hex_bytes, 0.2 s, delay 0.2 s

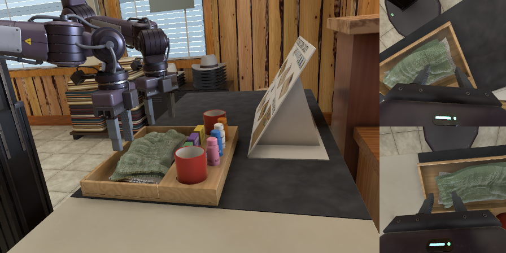R -171 234 625, 0 100 0, 25 0 97, 45. L -105 249 831, -1 100 0, 74 1 67, 63. Base. Camera 341, -3 33 95, 100 9 0

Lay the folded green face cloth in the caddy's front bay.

80080080080080080097882A7FC7D980A8086666C8800800800
